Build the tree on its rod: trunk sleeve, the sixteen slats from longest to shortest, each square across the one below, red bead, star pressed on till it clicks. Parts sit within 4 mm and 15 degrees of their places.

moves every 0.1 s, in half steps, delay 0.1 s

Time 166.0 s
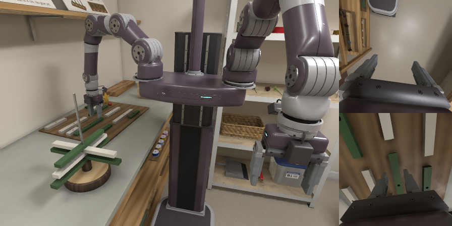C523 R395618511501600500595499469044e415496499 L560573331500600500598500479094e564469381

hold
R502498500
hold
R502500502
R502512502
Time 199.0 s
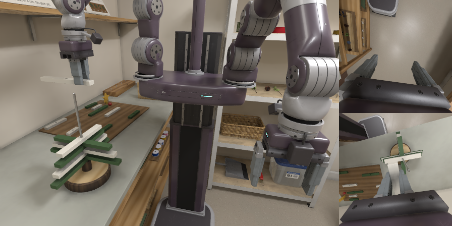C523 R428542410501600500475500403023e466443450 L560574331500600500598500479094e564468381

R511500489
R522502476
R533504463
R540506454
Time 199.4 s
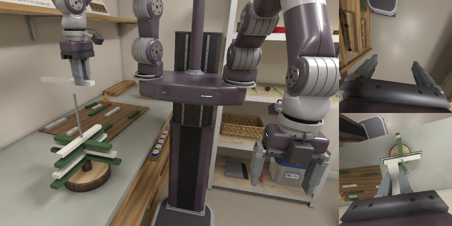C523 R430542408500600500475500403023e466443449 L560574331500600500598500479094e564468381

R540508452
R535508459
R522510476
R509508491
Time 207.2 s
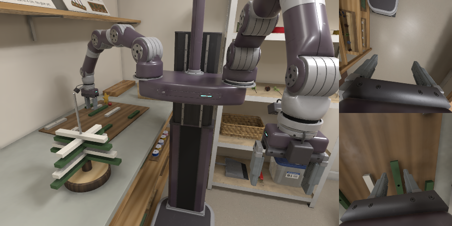C523 R378618540500600500405500531044e416511510 L560573331500600499598500479094e564468381

hold
R502512500
R502528500
R502540500
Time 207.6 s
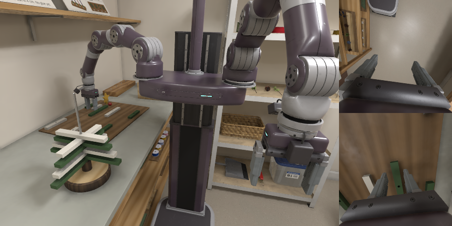C523 R378620539500600499405501531044e416512510 L560573331500600500598500479094e564468381

R502540500
R502530500
R500516500
R502506500
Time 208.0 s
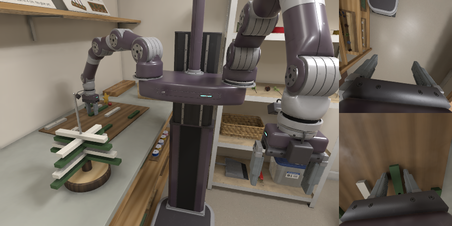C523 R378628539501600499405501531044e416520510 L560573331500600499598500479094e564468381

R502500500
hold
R500498500500500500460
R502498500500500500460
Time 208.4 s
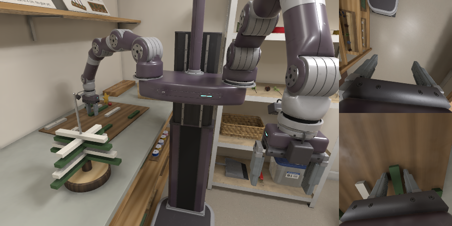C523 R378628539500600500405500531044e416521510 L560573331500600500598500479094e564468381

R502498500500500502462
hold
R502494500500500500500
R502478500
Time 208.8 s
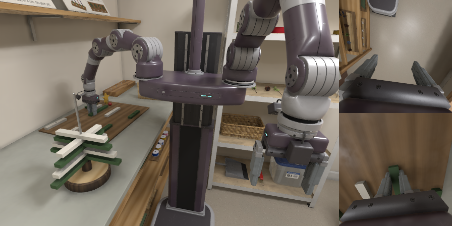C523 R378628539500600500405500531023e416520510 L560573331500600499598500479094e564468381

R502456496
R508432477
R516418454
R522420430
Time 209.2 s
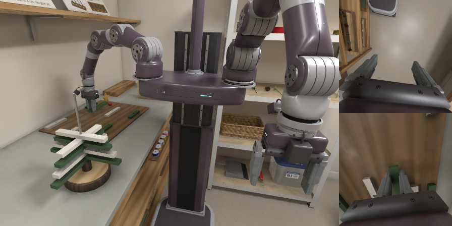C523 R379619537499600500405499531023e416512509 L560573331500600499598500479094e564468381

R527432411498498498500
R530440403
R530442403498498498500
R530442403
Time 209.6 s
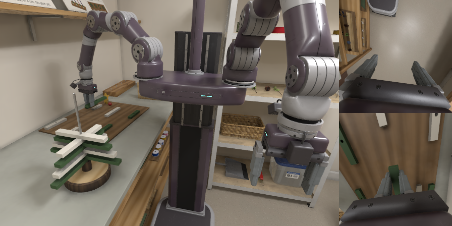C523 R384605519499600500405499531023e417491500 L560574331500600499598500479094e564468381

R530442405498498498500
R530440405
R530440405498498498500
R530442405
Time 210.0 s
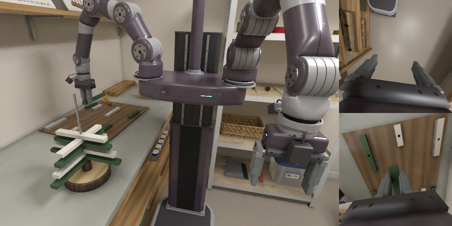C523 R390593500499600500404499529023e421476487 L560573331500600499598500479094e564468381

R530442405498498500500
R528442405
R530440405498498498500
R530442405
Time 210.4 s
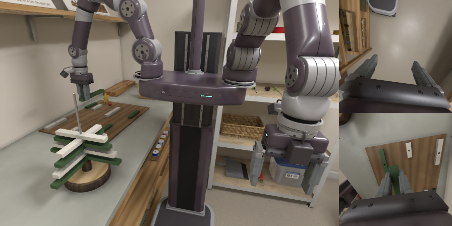C523 R396581480499600501404499528023e429464474 L560574331500600499598500479094e564468381

R530442405498498498500
R530442407
R530440405498498500500
R530440405
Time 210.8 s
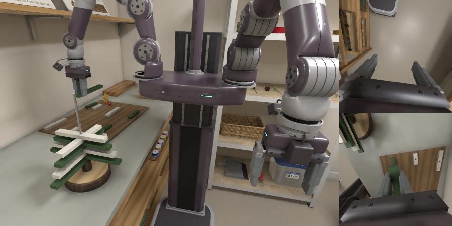C523 R402569461499600501404499527023e439454462 L560574331500600500598500479094e564468381

R530440405496498498500
R530440407
R530440405498498498500
R528444405498498498500
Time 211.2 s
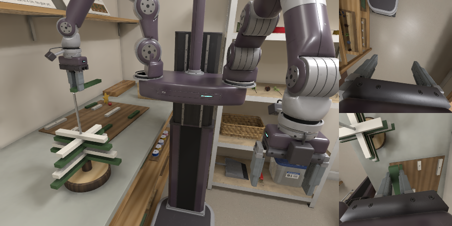C523 R408556441499600501404499526023e451448455 L560574330500600500598500479094e564468381

R528446405
R528450407498498498500
R529458413
R525468422498498498500
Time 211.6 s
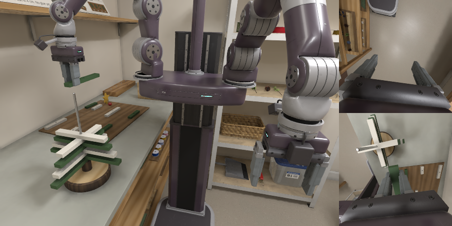C523 R413546422499600501403499525023e459445451 L560574331500600500598500479094e564468381

R520476432
R516486446
R513490459
R510496475
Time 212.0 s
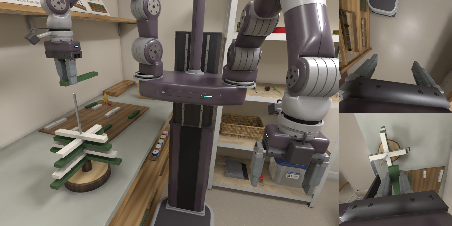C523 R417542409499600501403499525023e460445447 L560574330500600500598500479094e564468381

R505498486
R503498494
hold
hold
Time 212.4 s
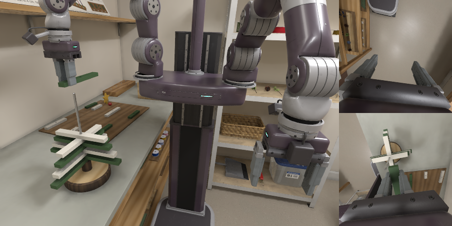C523 R418542406499600500403499525023e460445445 L560574331500600500598500479094e564468381

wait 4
R500498504
hold
R500498504
hold
hold
R503500484
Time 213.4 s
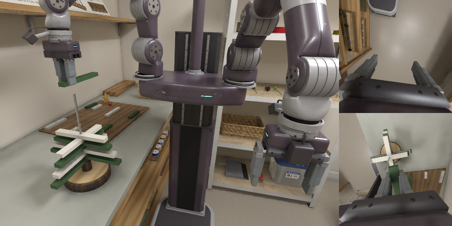C523 R418542406500600500403499525023e460445445 L560574331500600500598500479094e564468381

R505502463
R507504443
R508506433
R508508431
